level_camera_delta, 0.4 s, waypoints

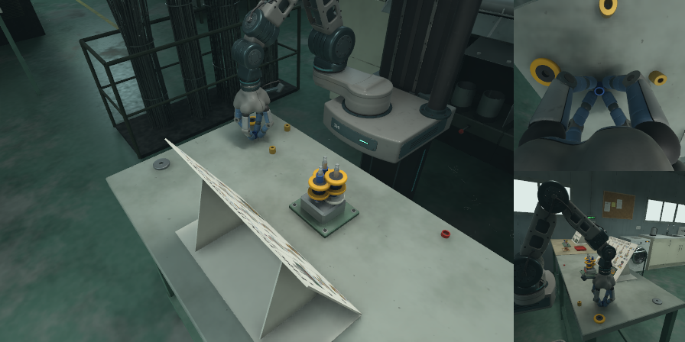R -49 630 929, 0 100 0, -40 0 -92, 21, tips 0 -19 157, 21 0 157, 0 21 157, -19 0 157. Base. Camera 1503, -4 65 76, 100 6 0

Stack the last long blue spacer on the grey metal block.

R500500500500500500479t500516492i476500488m500476487r524500487 B500500500
